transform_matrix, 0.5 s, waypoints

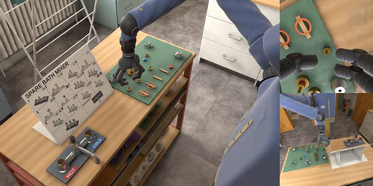R 746 -220 97, 0 1 -100, 57 82 1, 27, tips 0 -26 158, 15 24 160, -15 24 160. Base. Camera 175 694 1192, 33 -58 -74, -88 -48 -1
matrix: -0.819 0.574 -0.002 0.746 0.574 0.819 0.010 -0.220 0.007 0.007 -1.000 0.097; gripper: 0.027; thumb: 0.000 -0.026 0.158; index: 0.015 0.024 0.160; middle: -0.015 0.024 0.160
base: 0.000 0.000 0.000

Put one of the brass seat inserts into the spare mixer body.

matrix: -0.801 0.599 -0.002 0.741 0.599 0.801 0.002 -0.309 0.003 0.001 -1.000 0.048; thumb: 0.000 -0.025 0.158
